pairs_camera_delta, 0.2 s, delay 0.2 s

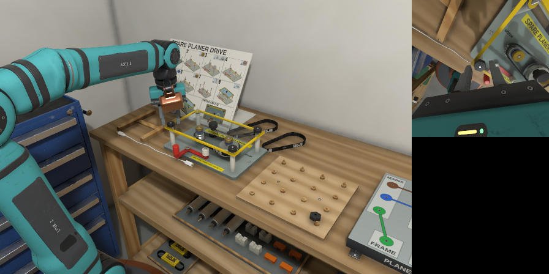R -118 -55 1087, 5 86 51, 98 -14 14, 39. Camera 612, -5 -86 -51

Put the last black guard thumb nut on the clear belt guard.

position x=+49 y=+8 z=-50 rotation rx=-1.7 ry=-14.1 rz=-8.3
